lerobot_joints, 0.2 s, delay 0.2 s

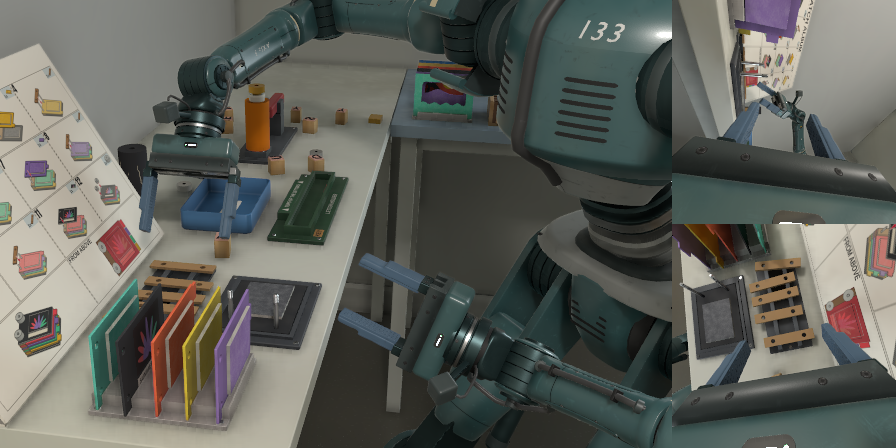R joints 75 80 -87 111 -82 47 -28, 458 -299 70, 35 45 -82, 79 -62 0, 100. L joints 37 35 -102 113 84 52 30, 332 -48 64, 61 -74 28, -26 15 96, 67. Torso joints 344. Base. Camera 753 637 517, -45 -79 -42, -87 48 2
{"right_j1.pos": 74.6, "right_j2.pos": 79.5, "right_j3.pos": -87.3, "right_j4.pos": 110.7, "right_j5.pos": -81.8, "right_j6.pos": 47.3, "right_j7.pos": -27.5, "right_grip.pos": 91, "left_j1.pos": 37.0, "left_j2.pos": 35.1, "left_j3.pos": -102.0, "left_j4.pos": 113.0, "left_j5.pos": 84.4, "left_j6.pos": 51.9, "left_j7.pos": 30.3, "left_grip.pos": 61, "t1.pos": 343.9, "forward.pos": 0.0, "left.pos": 0.0, "turn_left.pos": 0.0}

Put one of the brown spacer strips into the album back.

{"right_j1.pos": 74.4, "right_j2.pos": 79.2, "right_j3.pos": -87.4, "right_j4.pos": 109.9, "right_j5.pos": -81.4, "right_j6.pos": 47.2, "right_j7.pos": -28.2, "right_grip.pos": 91, "left_j1.pos": 36.7, "left_j2.pos": 30.5, "left_j3.pos": -102.5, "left_j4.pos": 106.2, "left_j5.pos": 78.4, "left_j6.pos": 54.8, "left_j7.pos": 34.6, "left_grip.pos": 22, "t1.pos": 343.9, "forward.pos": -0.1, "left.pos": 0.0, "turn_left.pos": 0.0}
